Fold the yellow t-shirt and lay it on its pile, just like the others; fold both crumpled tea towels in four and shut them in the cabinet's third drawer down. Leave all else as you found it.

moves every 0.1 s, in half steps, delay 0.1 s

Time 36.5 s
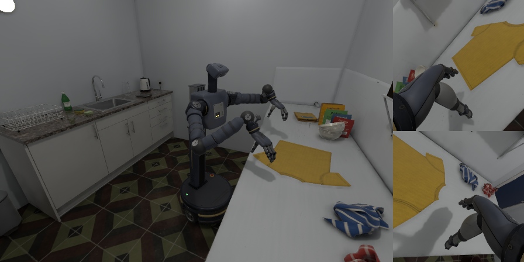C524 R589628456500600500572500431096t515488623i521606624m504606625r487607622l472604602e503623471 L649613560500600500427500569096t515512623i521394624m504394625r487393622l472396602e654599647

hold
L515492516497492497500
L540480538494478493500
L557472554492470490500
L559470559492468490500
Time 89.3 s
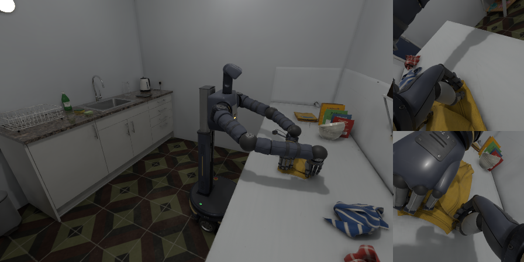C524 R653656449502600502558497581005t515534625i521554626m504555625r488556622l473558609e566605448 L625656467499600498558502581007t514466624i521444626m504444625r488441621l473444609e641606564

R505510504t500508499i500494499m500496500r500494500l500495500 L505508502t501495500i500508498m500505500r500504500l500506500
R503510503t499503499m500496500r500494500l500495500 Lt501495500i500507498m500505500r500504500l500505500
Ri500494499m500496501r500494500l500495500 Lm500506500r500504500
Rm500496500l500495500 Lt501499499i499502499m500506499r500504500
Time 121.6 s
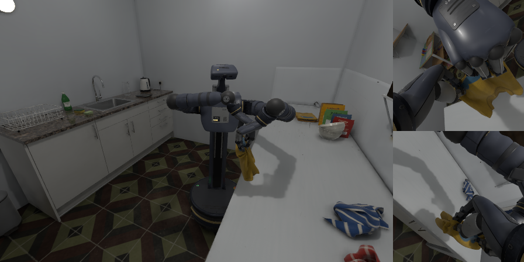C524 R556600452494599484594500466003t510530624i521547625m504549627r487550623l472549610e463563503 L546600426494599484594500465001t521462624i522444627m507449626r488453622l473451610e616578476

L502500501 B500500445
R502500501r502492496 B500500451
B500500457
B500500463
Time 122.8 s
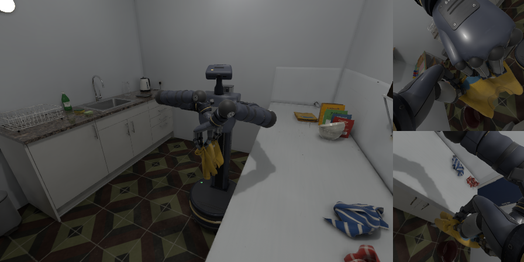C524 R523600454490599486582500443003t509530624i521547625m504549627r488549623l472549610e448563526 L507600432490599486582500443000t521462624i522444627m507449626r488453622l473451610e591578464

B477500500
B471500500
B466500500
B460500500
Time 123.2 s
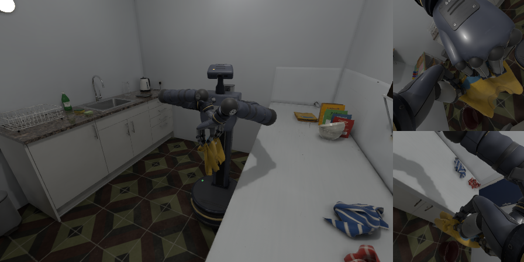C524 R528600464490599486582500443003t509530624i521547625m504549627r488549623l472549610e453563537 L512600442490599486582500443000t521462624i522444627m507449626r488453622l473451610e595578475

B455500500
B450500500
B445500500
B441500500
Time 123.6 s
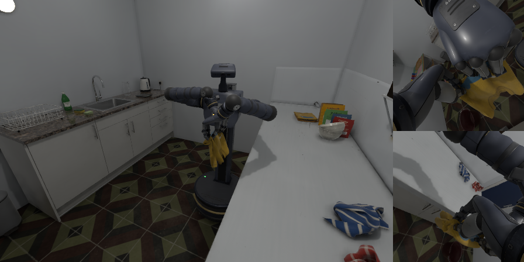C524 R536600483490599486582500443003t509530624i521547625m504549627r488549623l472549610e461563556 L520600460490599486582500443000t521462624i522444627m507449626r488453622l473451610e604578495

B438500500
B435500500
B432500500
B430500500
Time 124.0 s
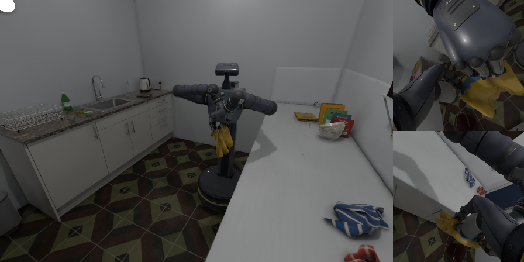C524 R547600508490599486582500443003t509530624i521547625m504549627r488549623l472549610e473563582 L531600485490599486582500443000t521462624i522444627m507449626r488453622l473451610e615578520

B428500500
B427500500
B426500499
B426500499
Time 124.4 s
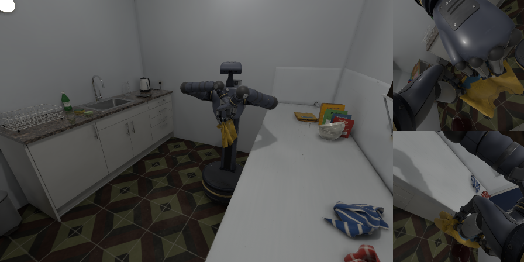C524 R560600537490598486582500443003t509530624i521547625m504549627r488549623l472549610e485563611 L544600514490599486582500443000t521462624i522444627m507449626r488453622l473451610e628578549

B426500500
B428500500
B429500500
R501500498 B431500500
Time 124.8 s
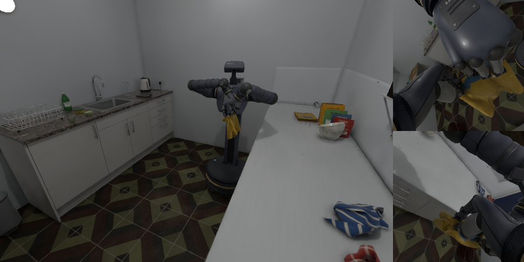C524 R573600566490598486582500443003t509530624i521547625m504549627r488549623l472549610e498563639 L556600543490598486582500443000t521462624i522444627m507449626r488453622l473451610e641578578

B433500500
B437500500
B440500500
B444500500
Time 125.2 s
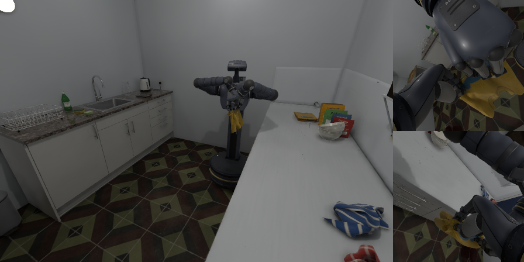C524 R584600592490598486582500443003t509530624i521547625m504549627r488549623l472549610e510563665 L568600569490598486582500443000t521462624i522444627m507449626r488453622l473451610e652578603

B448500500
B453500500
B458500500
B463500500
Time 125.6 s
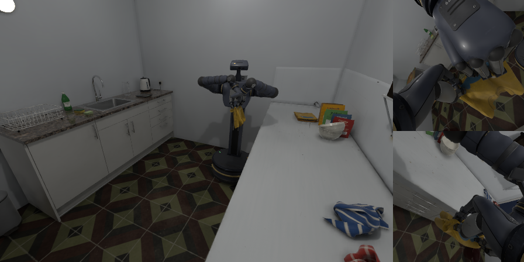C524 R593600612490598486582500443003t509530624i521547625m504549627r488549623l472549610e518563684 L577600589490598486582500443000t521462624i522444627m507449626r488453622l473451610e661578622

B469500500
B475500500
B481500500
B487500500
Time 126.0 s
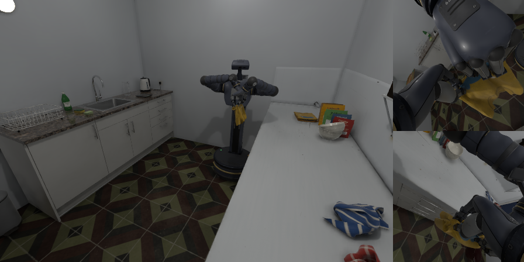C524 R598600624490598485582500443003t509530624i521547625m504549627r488549623l472549610e523563694 L582599601490598486582500443000t521462624i522444627m507449626r488453622l473451610e665578633

B493500500
B498500501
B500500506
B500500514
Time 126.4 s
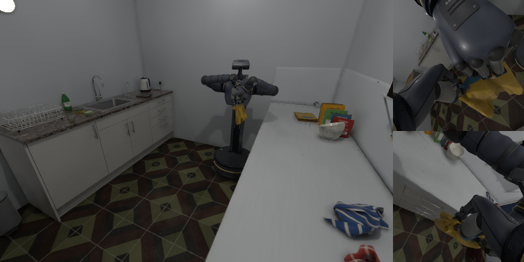C524 R600600626490598486582500443003t509530624i521547625m504549627r488549623l472549610e524563695 L583600603490598486582500443000t521462624i522444627m507449626r488453622l473451610e667578635

B500500522
B500500529
L504498500 B500500536
R502500501 L503500499 B500500543
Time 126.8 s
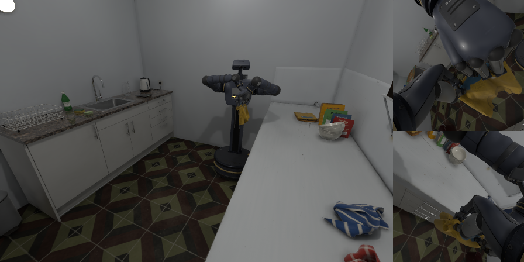C524 R609600624491598485586500449003t510530624i521547625m504549627r488548623l472549610e529563687 L594600601491599485586500449000t521462624i522444627m507449626r488453622l473451610e676578639

B500500549
L502500501 B500500554
R504498502 B500500559
B500500565
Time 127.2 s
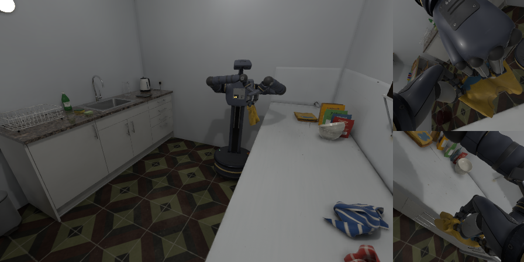C524 R629600624494599484593500462003t510530624i521547625m504549627r488548622l472549610e541563673 L618600598494599484593500463001t521462624i522444627m507449626r488453622l473451610e694578649

L502500501 B500500569
R502500501 B500500573
B500500577
L501498503 B500500580
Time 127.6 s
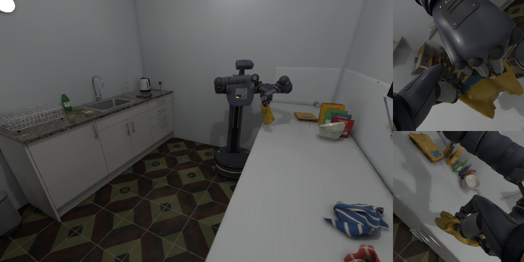C524 R657600628497599483599500483003t511530624i521547625m504549627r488548622l472549610e561563657 L651600600497599483599500483001t521462624i522444627m507449626r488453622l473451610e716578667

B500500582
B500500583
B500500584
B500500585
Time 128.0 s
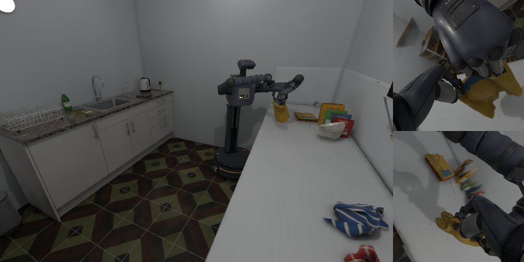C524 R687600640501599483600500507003t512530624i521548625m504549627r488548622l472549610e587563645 L689600612501599483600500508000t521462624i522444627m507449626r488453622l473451610e735578693

B500500585
B500500584
B500500582
B500500579
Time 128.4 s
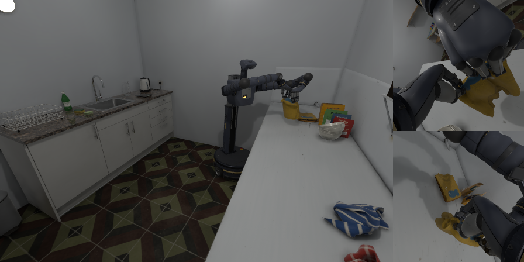C524 R714600660506599484595500532003t513531624i521548625m504549627r488547622l472549610e616563640 L722600634506599484595500532000t521461624i522444627m507448626r488453622l473451610e747578723

B500500576
B500500573
B500500569
B500500564
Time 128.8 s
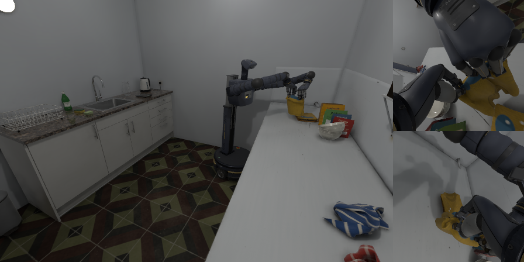C524 R733600683509598485585500553003t514531624i521549625m504549627r488546622l472549610e641563641 L747600659509599485585500553000t521461624i522444627m507448626r488453622l473451610e751578751

B500500559
B500500554
L499500497 B500500548
B500500541
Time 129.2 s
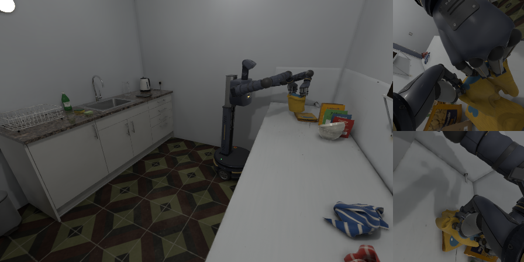C524 R743600703512598487574500567003t514531624i521549625m504549627r488546621l472549610e660563646 L762600682511599487574500567000t520461624i522444627m507448626r488453622l473451610e750578772

R499498497 B500500535
L496498498 B500500528
Rr500496498 B500500521
R498500499 L499498497 B500500513
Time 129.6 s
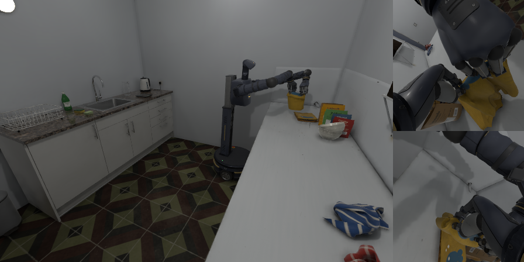C524 R748600714513598488568500573003t515531624i521549625m504549627r488546621l472549610e668563649 L768600695513599488568500573000t520461624i522444627m507449626r488453622l473451610e748579781

R497500497 L500500496
hold
hold
hold
